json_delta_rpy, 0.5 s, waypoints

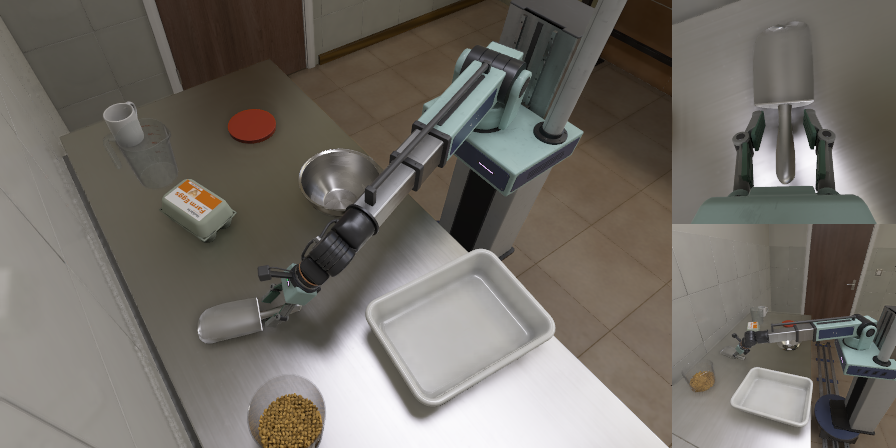R 834 144 40, 59 -24 -77, -37 -93 0, 50. Base. Camera 992 629 990, -35 -50 -79, -82 58 0

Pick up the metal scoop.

{"arm": {"position": {"x": 5.4, "y": -2.2, "z": -16.4}, "rotation": {"roll": 0.1, "pitch": 0.1, "yaw": 0.0}}}
